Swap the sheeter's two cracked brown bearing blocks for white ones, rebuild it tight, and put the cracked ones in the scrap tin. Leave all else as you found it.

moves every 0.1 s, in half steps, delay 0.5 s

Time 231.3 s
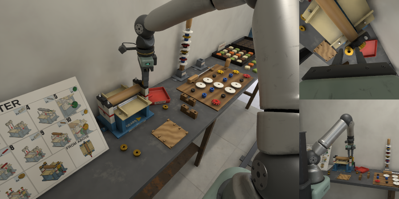C538 R498596407500600500463500593036e565502357

R500500500500472500500
hold
hold
R500502500500502500464
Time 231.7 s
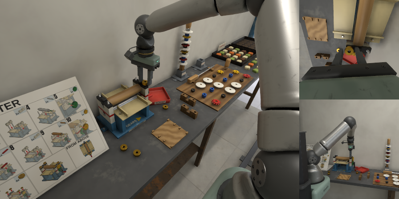C538 R498596407500600500413500550036e569506361

hold
R500500500
hold
R500500500500520500500e500500500
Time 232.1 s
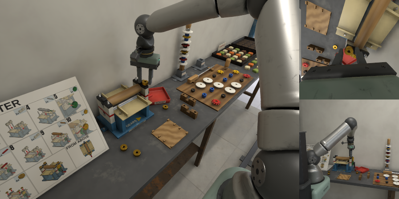C538 R498596407500600500405500532036e571508362

R500500500500558500500
R500500500500588500500
R500500500500600500500
R500500500500606500500e475478481
R500500500500608500500
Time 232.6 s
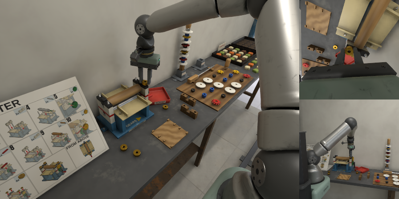C538 R498596407500600500405500532025e571508362

R500500500500608500500
R500500500500608500500
R500500500500606500500e475484483
R500500500500608500500
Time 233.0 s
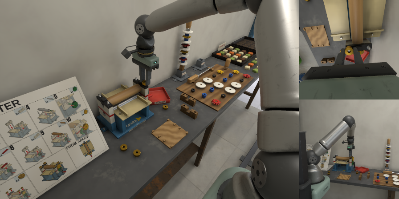C538 R498596407500600500440500580025e567504359

R500500500500608500500
R500500500500608500500
R500500500500608500500e475488485
R500500500500608500500
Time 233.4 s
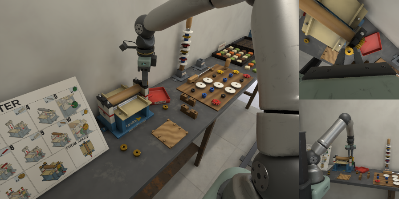C538 R498596407500600500529500596025e559498353

R500500500500608500500
R500500500500606498500
R500500500500606500500e477494487
R500500500500608500500
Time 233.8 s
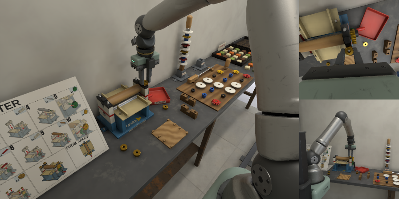C538 R498596407500600500585500552025e554496350

R500500500500598498500
R500500500500582500500
R500500500500560500500
R500500500500538498500
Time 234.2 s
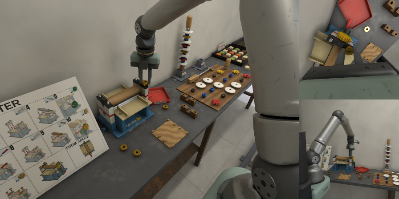C538 R498596407500600500596500472025e548493346

R500500500500520500511
hold
hold
hold
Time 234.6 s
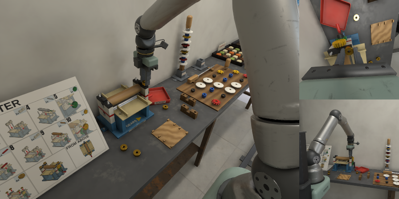C538 R498596407500600500547500412025e542492343

hold
hold
R500500500500456500500e516504509
R500500500500412500500
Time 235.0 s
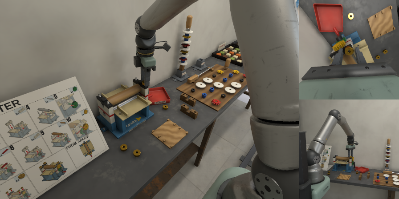C538 R498596407500600500535500406036e542492342

R502500500500398500500
R500502500500394500500
R500502500500392500500e529508520
R500500500500392500500
R500500500500394500500
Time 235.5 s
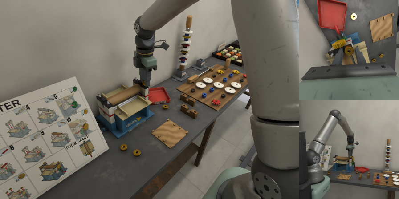C538 R498596407500600500564500423036e544493344

R500500500500394500500
R500500500500394500500e529514520
R500500500500392500500
R500500500500392500500
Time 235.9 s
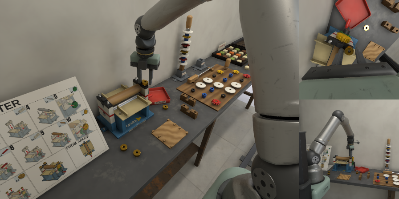C538 R498596407500600500599500485036e549494346

R500500500500394500500
R500500500500394500500e531520524
R500500500500392500500
R500500500500392500500
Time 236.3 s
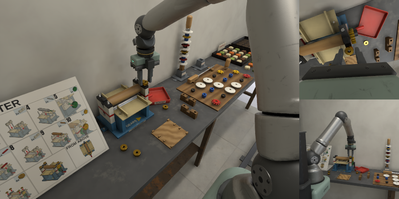C538 R498596407500600500578500562036e555496350

R498500500500394500500
R500502500500394500500e527526522
R502502500500394500500
R500500500500404500500
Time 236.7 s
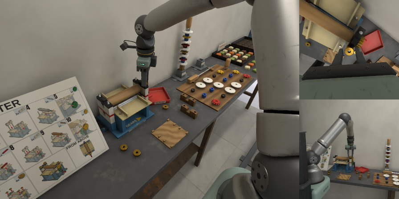C538 R498596407500600500507500600036e561499355

R498500500500422500500
R500500500500454500500
hold
R500500498500498500500
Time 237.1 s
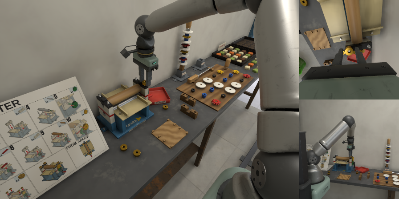C538 R498596407500600500431500572036e567504359

R498500500500500500464
Re504504504
R500500500
hold
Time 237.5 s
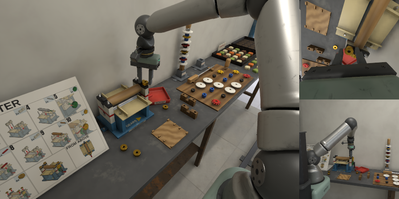C538 R498596407500600500405500532036e571508362

R500500500500506500500
R500500500500540500500
R500500500500576500500
R500500500500596500500
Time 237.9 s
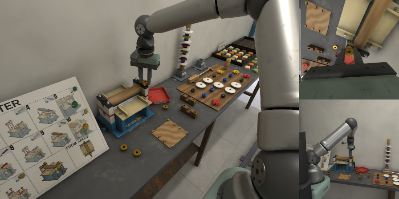C538 R498596407500600500405500532025e571508362

R500500500500604500500e475478483
R500502500500608500500
R500502500500608500500
R500502500500606500500
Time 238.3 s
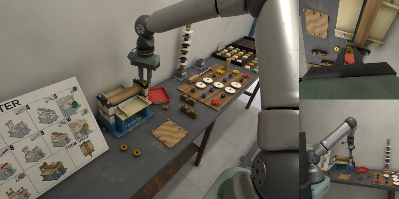C538 R498596407500600500414500551025e570507362

R500502500500608500500e475484483
R500502500500608500500
R500502500500608500500
R500502500500608500500
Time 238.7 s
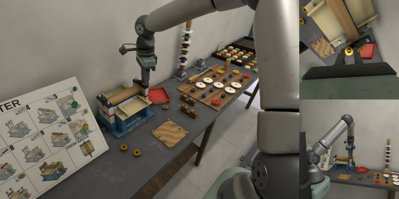C538 R498596407500600500478500597025e565502357

R500502500500606500500e475490485
R500502500500606500500
R500502500500608500500
R500502500500608500500
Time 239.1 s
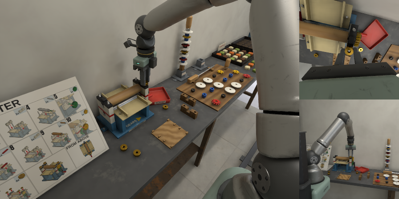C538 R498596407500600500557500582025e559498353

R500502500500608500500
R500502500500608500500e477494489
R500502500500604500500
R500502500500590500500
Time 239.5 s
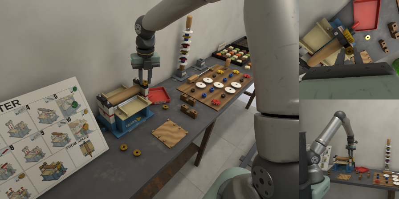C538 R498596407500600500600500503025e551494348

R500502500500572500500
R500502500500548500500
R500502500500528500511
R500502500500512500500
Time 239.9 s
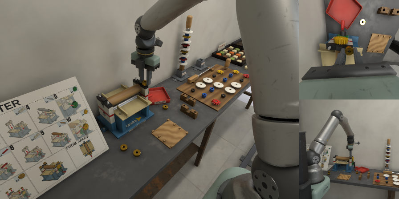C538 R498596407500600500570500428025e545493344

R500500500
R500498500500500500500
hold
hold
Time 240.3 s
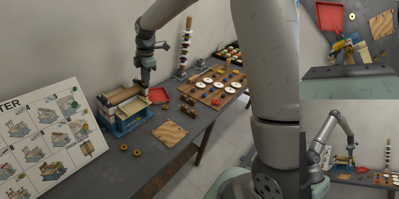C538 R498596407500600500538500407030e542492343

hold
R500500500500456500500
R500500500500412500500e525506515
R500502500500396500500
R500500500500394500500
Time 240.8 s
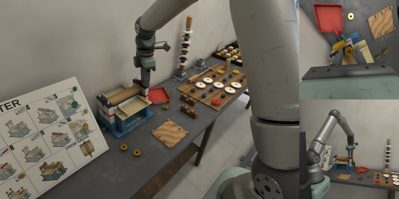C538 R498596407500600500535500406036e542492342

R500500500500394500500
R500500500500392500500e529510520
R500500500500392500500
R500500500500394500500
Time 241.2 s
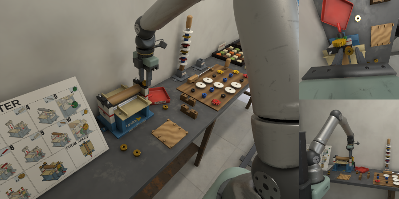C538 R498596407500600500571500430036e544493344

R500500500500394500500
R500500500500392500500e529514522
R500502500500392500500
R500502500500394500500
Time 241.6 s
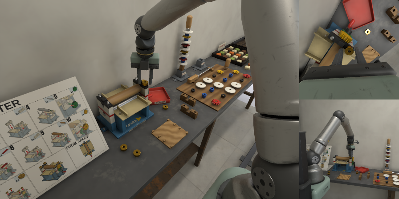C538 R498596407500600500600500505036e550494347

R500500500500392500500
R500498500500392500500e531522522
R500500500500394500500
R500502500500394500500
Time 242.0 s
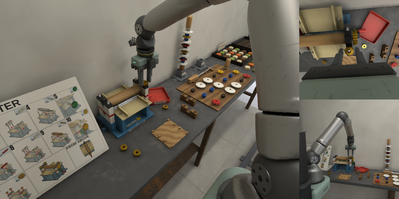C538 R498596407500600500564500577036e556497351

R500500500500392500500
R500500500500394500500e527528522
R500500500500406500500
R500502500500422500500
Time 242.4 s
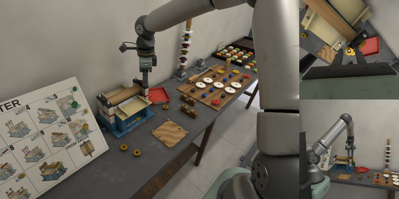C538 R498596407500600500476500597036e564502357

R500500500500454500500
R500500500500484500500
hold
R498500500500502500464
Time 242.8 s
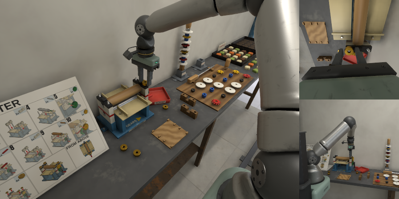C538 R498596407500600500418500558036e569506360

R500500500
R500500500500500500500
hold
hold
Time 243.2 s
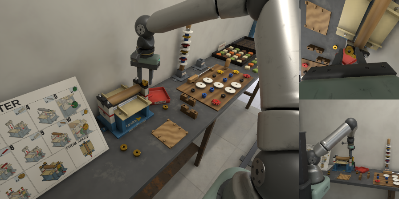C538 R498596407500600500405500531036e571509362

hold
R500500500500506500500
R500500498500540500500e494492496
R500500498500576500500
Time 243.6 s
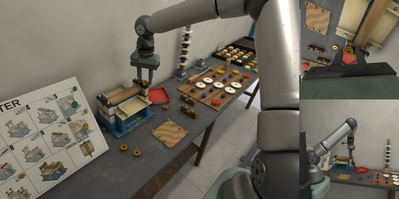C538 R498596407500600500405500532035e571509362

R500500498500596500500
R500502500500604500500
R500502500500606500500e473478482
R498502500500608498500
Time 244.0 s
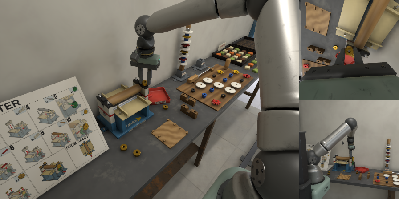C538 R498596407500600500407500538025e571508362

R498502500500608498500
R498502500500608500500e473482482
R500502500500608500500
R500502500500606500500
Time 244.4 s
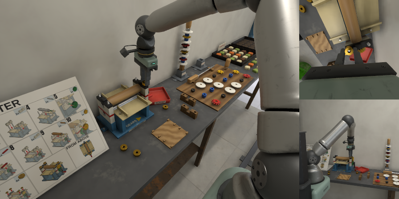C538 R498596407500600500458500591025e566503358

R500502500500608500500
R500502500500608500500e475490483
R500502500500608500500
R500502500500608500500
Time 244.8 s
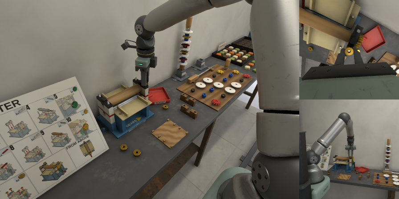C538 R498596407500600500539500592025e560499354

R500502500500608500500
R500502500500606500500e477492487
R500502500500606498500
R500502500500604498500
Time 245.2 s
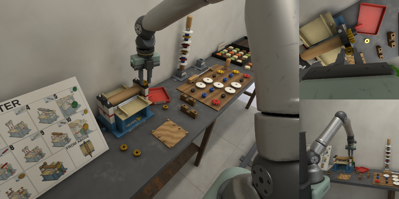C538 R498597407500600500594500533025e554495350

R500500500500590500500
R500500500500572500500
R500500500500550500500
R500500500500528500511
